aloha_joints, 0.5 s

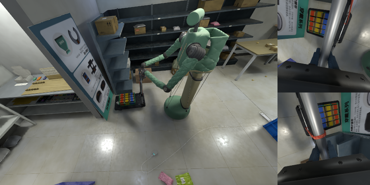R joints 21 39 -39 97 32 -68 -62, 768 -295 787, 40 6 -92, 91 13 40, 25. L joints 25 6 -51 88 2 -87 -31, 736 -97 788, 40 6 -91, -90 -14 -40, 25. Torso joints 863. Base. Camera 575 1285 1937, 11 -68 -72, -99 -7 -9
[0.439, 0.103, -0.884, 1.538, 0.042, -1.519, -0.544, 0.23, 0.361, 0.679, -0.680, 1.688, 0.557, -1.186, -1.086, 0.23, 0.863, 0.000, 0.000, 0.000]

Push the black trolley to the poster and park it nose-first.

[0.498, 0.114, -0.855, 1.456, 0.095, -1.457, -0.612, 0.00, 0.437, 0.600, -0.697, 1.586, 0.539, -1.195, -1.087, 0.00, 0.862, 0.000, 0.000, 0.000]
